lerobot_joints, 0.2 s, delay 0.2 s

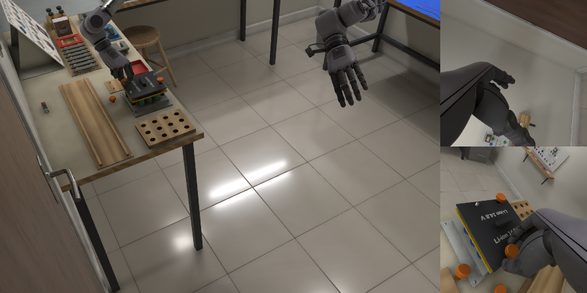R joints -2 42 65 84 -75 -106, 307 -498 900, 2 -1 -100, 24 97 -1, 27, tips 16 26 125, 22 68 125, 5 67 125, -11 41 61, -27 38 55. L joints -10 20 122 159 57 -169, 480 332 1119, 34 53 -78, -92 2 -39, 96, tips 15 12 123, 26 -105 124, 5 -106 125, -16 -106 122, -40 -102 103. Torso joints 698. Base. Camera 1427 305 1778, -68 -25 -69, -32 95 -2
{"right_j1.pos": -2.3, "right_j2.pos": 41.6, "right_j3.pos": 64.5, "right_j4.pos": 83.5, "right_j5.pos": -74.6, "right_j6.pos": -106.5, "right_grip.pos": 28, "right_thumb_x.pos": 15.7, "right_thumb_y.pos": 25.8, "right_thumb_z.pos": 124.5, "right_index_x.pos": 22.3, "right_index_y.pos": 67.9, "right_index_z.pos": 125.4, "right_middle_x.pos": 5.0, "right_middle_y.pos": 67.2, "right_middle_z.pos": 125.0, "right_ring_x.pos": -11.5, "right_ring_y.pos": 40.9, "right_ring_z.pos": 61.1, "right_little_x.pos": -27.3, "right_little_y.pos": 38.2, "right_little_z.pos": 55.3, "left_j1.pos": -10.0, "left_j2.pos": 19.8, "left_j3.pos": 122.2, "left_j4.pos": 158.6, "left_j5.pos": 56.6, "left_j6.pos": -169.4, "left_grip.pos": 100, "left_thumb_x.pos": 15.0, "left_thumb_y.pos": 12.0, "left_thumb_z.pos": 123.1, "left_index_x.pos": 25.9, "left_index_y.pos": -105.4, "left_index_z.pos": 124.4, "left_middle_x.pos": 5.0, "left_middle_y.pos": -106.2, "left_middle_z.pos": 125.3, "left_ring_x.pos": -16.1, "left_ring_y.pos": -106.3, "left_ring_z.pos": 121.7, "left_little_x.pos": -39.7, "left_little_y.pos": -102.0, "left_little_z.pos": 103.2, "t1.pos": 698.4, "forward.pos": 0.0, "left.pos": 0.0, "turn_left.pos": 0.0}

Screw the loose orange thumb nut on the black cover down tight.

{"right_j1.pos": 14.2, "right_j2.pos": 33.3, "right_j3.pos": 49.3, "right_j4.pos": 58.8, "right_j5.pos": -98.0, "right_j6.pos": -139.8, "right_grip.pos": 28, "right_thumb_x.pos": 15.7, "right_thumb_y.pos": 26.4, "right_thumb_z.pos": 124.5, "right_index_x.pos": 22.1, "right_index_y.pos": 67.1, "right_index_z.pos": 125.3, "right_middle_x.pos": 5.0, "right_middle_y.pos": 68.3, "right_middle_z.pos": 125.0, "right_ring_x.pos": -11.5, "right_ring_y.pos": 40.2, "right_ring_z.pos": 64.0, "right_little_x.pos": -27.2, "right_little_y.pos": 37.7, "right_little_z.pos": 57.8, "left_j1.pos": -9.9, "left_j2.pos": 19.9, "left_j3.pos": 122.2, "left_j4.pos": 158.7, "left_j5.pos": 56.6, "left_j6.pos": -169.3, "left_grip.pos": 100, "left_thumb_x.pos": 15.0, "left_thumb_y.pos": 11.9, "left_thumb_z.pos": 123.1, "left_index_x.pos": 25.9, "left_index_y.pos": -105.4, "left_index_z.pos": 124.4, "left_middle_x.pos": 5.0, "left_middle_y.pos": -106.2, "left_middle_z.pos": 125.3, "left_ring_x.pos": -16.1, "left_ring_y.pos": -106.3, "left_ring_z.pos": 121.7, "left_little_x.pos": -39.7, "left_little_y.pos": -102.0, "left_little_z.pos": 103.2, "t1.pos": 698.5, "forward.pos": 0.1, "left.pos": -0.1, "turn_left.pos": 0.0}
